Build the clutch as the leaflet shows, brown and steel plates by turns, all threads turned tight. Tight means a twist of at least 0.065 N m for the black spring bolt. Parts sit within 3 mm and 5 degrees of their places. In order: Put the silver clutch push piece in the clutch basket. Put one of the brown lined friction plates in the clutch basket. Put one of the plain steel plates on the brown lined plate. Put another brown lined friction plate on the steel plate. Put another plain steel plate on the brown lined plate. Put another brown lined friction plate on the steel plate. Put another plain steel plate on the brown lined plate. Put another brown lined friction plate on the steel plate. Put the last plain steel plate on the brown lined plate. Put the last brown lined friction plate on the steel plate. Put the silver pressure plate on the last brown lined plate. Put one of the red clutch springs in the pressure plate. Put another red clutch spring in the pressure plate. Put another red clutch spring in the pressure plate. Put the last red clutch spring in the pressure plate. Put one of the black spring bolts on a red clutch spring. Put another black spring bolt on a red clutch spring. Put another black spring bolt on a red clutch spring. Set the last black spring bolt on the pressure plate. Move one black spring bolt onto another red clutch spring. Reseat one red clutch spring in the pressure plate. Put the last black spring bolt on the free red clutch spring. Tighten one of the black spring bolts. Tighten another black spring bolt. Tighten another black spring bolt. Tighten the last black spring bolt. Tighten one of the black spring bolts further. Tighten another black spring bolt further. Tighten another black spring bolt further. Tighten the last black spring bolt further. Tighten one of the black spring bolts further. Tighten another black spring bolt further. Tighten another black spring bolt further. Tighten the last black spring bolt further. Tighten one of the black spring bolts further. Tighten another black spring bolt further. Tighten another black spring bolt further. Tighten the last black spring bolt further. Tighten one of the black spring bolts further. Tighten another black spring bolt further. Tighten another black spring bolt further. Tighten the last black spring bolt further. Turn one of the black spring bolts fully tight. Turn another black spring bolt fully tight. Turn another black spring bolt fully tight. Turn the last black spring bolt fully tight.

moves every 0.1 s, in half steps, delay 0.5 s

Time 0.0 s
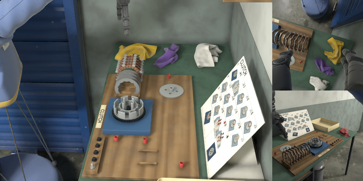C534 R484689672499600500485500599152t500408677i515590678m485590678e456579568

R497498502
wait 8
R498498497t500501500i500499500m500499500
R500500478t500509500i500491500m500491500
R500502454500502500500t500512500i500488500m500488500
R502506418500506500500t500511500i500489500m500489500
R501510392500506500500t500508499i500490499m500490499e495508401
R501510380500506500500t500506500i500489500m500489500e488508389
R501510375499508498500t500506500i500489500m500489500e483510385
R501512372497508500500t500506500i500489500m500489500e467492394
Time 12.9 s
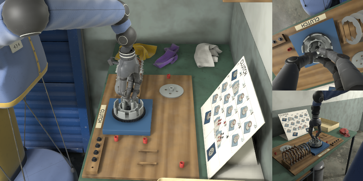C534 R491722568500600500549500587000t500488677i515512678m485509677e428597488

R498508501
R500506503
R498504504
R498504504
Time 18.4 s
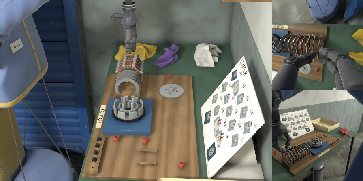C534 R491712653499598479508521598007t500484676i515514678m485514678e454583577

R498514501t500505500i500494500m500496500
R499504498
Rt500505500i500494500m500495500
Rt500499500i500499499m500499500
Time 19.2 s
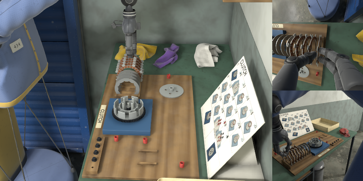C534 R491720652499598479508521598001t500487677i515511679m485511678e458588577

R497434492523500498500i500484493m500486494
R498414494514502500500
R495408493516504499500e461466430
R495416486528510498500e458482390
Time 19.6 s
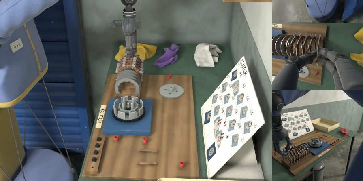C534 R491718652499599487508513599000t500489676i515510678m485510678e457587565

R493428476538512495500e463512353
R492448457540512494500
R490468441537510494500
R491486431534510496500
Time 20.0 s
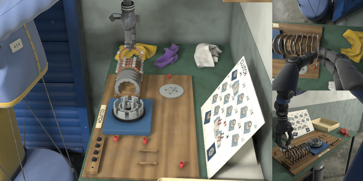C534 R490703651501600503509497600000t500490676i515509678m485510678e451582548

R488488428531510495500e446572342
R488496420530510494500e434574346
R488500416527508493500e427578353
R487506412525508494500e420584361
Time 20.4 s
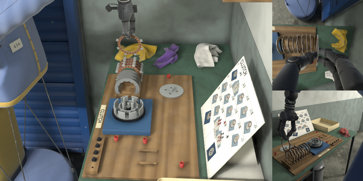C534 R489690644506596527516472595000t500490676i515509678m485510678e443587517

R489510410525508494500e411588369
R489510410525508494500e401590376
R489512410524506493500e394588386
R489516410524506493500
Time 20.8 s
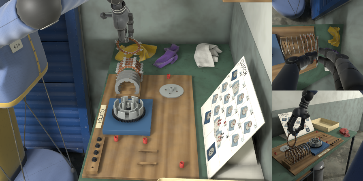C534 R487689629513587547520452585000t500490676i515509678m485510678e429602485

R490518409524508493500
R490522409526508492500
R493528410528508491500e369596423
R494534407529508489500
